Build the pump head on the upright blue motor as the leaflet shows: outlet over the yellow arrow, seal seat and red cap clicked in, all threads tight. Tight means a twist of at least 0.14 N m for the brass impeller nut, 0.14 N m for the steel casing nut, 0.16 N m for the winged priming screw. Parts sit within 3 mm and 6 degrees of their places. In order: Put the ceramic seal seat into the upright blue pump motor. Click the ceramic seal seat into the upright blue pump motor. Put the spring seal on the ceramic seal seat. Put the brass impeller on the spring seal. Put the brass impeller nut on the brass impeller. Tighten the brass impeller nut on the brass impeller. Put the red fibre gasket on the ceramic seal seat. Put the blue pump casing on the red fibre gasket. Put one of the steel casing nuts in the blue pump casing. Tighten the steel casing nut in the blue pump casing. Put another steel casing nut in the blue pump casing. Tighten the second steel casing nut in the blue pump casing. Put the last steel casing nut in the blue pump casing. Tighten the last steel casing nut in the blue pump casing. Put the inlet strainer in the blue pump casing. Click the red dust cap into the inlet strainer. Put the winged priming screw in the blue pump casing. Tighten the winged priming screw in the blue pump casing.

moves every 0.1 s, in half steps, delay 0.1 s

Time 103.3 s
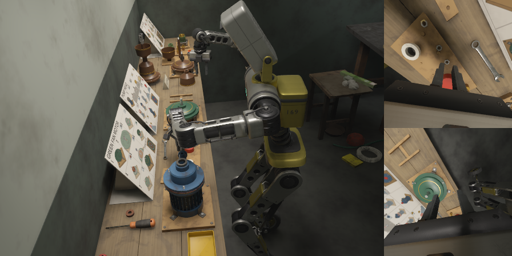C535 R498702662500600500597500474043e563672683 L467761565500600499437501578019e483685498

L502532499
L500518500
L500510500
hold
L500502500
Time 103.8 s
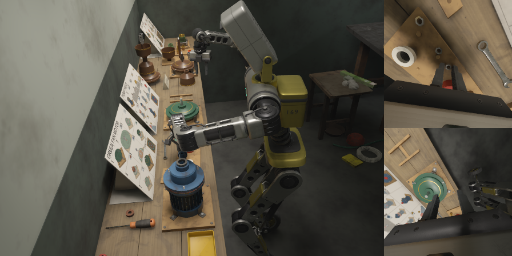C535 R498702662500600500597500474043e563672683 L467767565500600500438500578019e483690498

L500500500500500500481
hold
hold
hold
hold
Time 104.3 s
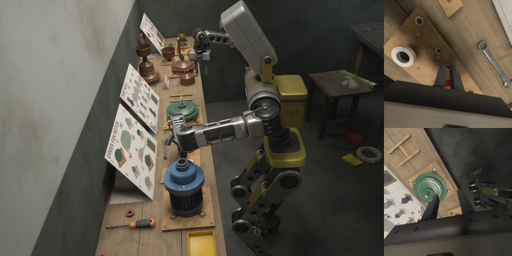C535 R498702662500600500597500474043e563672683 L468767565500600500438500578012e483690498

hold
L500488500
L501472498500498500500
L505448483500496500500e494468477
L510426466500494500500e495452455
L516406446501490498500e499444435
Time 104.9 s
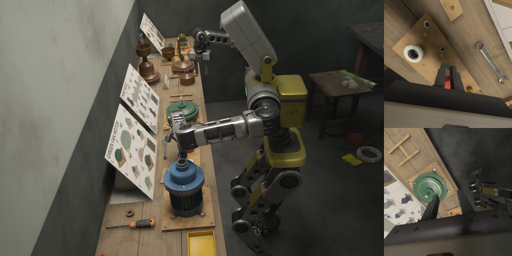C535 R498702662500600500597500474043e563672683 L468759562500600500436500577012e483686496

L523398432501488498500e505438420
Re500500500 L524398421500488500500
L525400418498490499500
L525402416499490498500
L528406414499488498500
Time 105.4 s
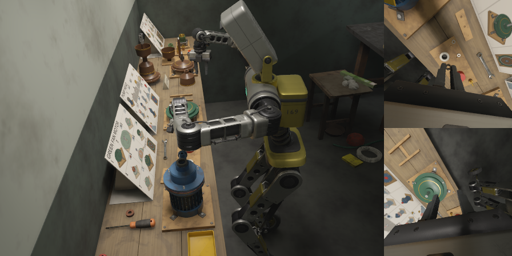C535 R498702662500600500597500474043e563672683 L474732543500600500429499571012e485670475

L528406412499488498500
L529410409499490498500
L529414404498490499500
L530420400498488499500
L533432395499488498500
